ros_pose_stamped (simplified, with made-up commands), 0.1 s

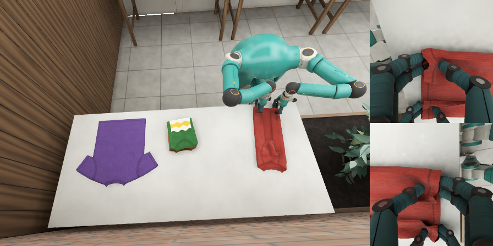R 299 -37 817, 7 1 -100, -99 13 -7, 23, tips 0 -20 144, 12 21 145, -12 20 146. L 318 82 817, 6 -2 -100, 99 -14 6, 23, tips 0 20 144, 12 -21 145, -12 -20 146. Base. Camera 923 -542 1963, -43 -1 -90, 6 100 -4
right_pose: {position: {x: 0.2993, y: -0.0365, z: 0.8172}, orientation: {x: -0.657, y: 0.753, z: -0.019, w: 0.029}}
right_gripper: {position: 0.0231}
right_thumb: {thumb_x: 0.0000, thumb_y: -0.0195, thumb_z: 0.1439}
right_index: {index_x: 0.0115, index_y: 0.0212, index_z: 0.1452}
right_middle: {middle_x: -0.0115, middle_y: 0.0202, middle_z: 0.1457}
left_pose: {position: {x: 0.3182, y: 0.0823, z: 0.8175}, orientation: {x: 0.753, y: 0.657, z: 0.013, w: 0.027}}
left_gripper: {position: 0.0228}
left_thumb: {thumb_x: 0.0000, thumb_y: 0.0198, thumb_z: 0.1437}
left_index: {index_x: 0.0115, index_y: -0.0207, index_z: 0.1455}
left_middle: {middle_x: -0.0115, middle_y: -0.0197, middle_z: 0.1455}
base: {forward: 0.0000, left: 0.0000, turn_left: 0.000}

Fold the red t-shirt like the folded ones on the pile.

right_pose: {position: {x: 0.3024, y: -0.0369, z: 0.8172}, orientation: {x: -0.657, y: 0.753, z: -0.019, w: 0.030}}
right_gripper: {position: 0.0084}
right_thumb: {thumb_x: 0.0000, thumb_y: -0.0105, thumb_z: 0.1409}
right_index: {index_x: 0.0115, index_y: 0.0132, index_z: 0.1432}
right_middle: {middle_x: -0.0115, middle_y: 0.0122, middle_z: 0.1437}
left_pose: {position: {x: 0.3205, y: 0.0823, z: 0.8165}, orientation: {x: 0.753, y: 0.657, z: 0.012, w: 0.027}}
left_gripper: {position: 0.0076}
left_thumb: {thumb_x: 0.0000, thumb_y: 0.0098, thumb_z: 0.1407}
left_index: {index_x: 0.0115, index_y: -0.0127, index_z: 0.1435}
left_middle: {middle_x: -0.0115, middle_y: -0.0117, middle_z: 0.1435}
base: {forward: 0.0001, left: -0.0003, turn_left: 0.000}
